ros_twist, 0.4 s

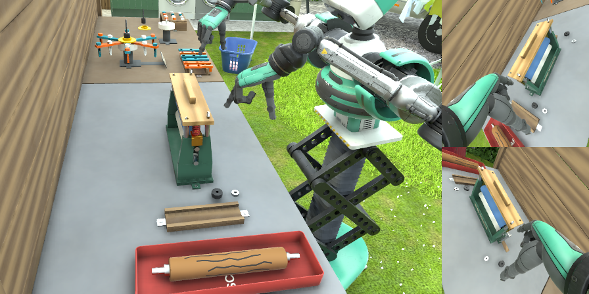R 474 -222 277, 0 1 -100, 83 56 1, 71, tips 15 -11 123, 16 106 124, 6 43 79, -10 40 73, -21 37 71. L 473 233 277, 0 0 -100, -83 56 0, 72, tips 15 12 123, 15 -106 124, 6 -44 74, -10 -40 67, -21 -38 60. Base. Camera 741 958 664, -23 -80 -55, -97 22 8

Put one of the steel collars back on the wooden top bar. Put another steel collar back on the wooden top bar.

right_twist: {linear: {x: 0.001, y: 0.000, z: -0.018}, angular: {x: 0.00, y: 0.00, z: 0.00}}
right_gripper: {position: 0.062}
right_thumb: {thumb_x: 0.000, thumb_y: 0.029, thumb_z: 0.002}
right_index: {index_x: -0.002, index_y: -0.017, index_z: 0.005}
right_middle: {middle_x: -0.001, middle_y: 0.001, middle_z: -0.005}
right_ring: {ring_x: 0.000, ring_y: 0.000, ring_z: -0.004}
right_little: {little_x: 0.000, little_y: 0.000, little_z: 0.000}
left_twist: {linear: {x: 0.001, y: 0.000, z: -0.018}, angular: {x: 0.00, y: 0.00, z: 0.00}}
left_gripper: {position: 0.067}
left_thumb: {thumb_x: 0.002, thumb_y: -0.015, thumb_z: 0.004}
left_index: {index_x: 0.000, index_y: 0.015, index_z: 0.005}
left_middle: {middle_x: 0.000, middle_y: 0.000, middle_z: 0.000}
left_ring: {ring_x: 0.000, ring_y: -0.002, ring_z: -0.003}
left_little: {little_x: 0.000, little_y: -0.003, little_z: 0.000}
cmd_vel: {linear: {x: 0.000, y: 0.000}, angular: {z: 0.000}}
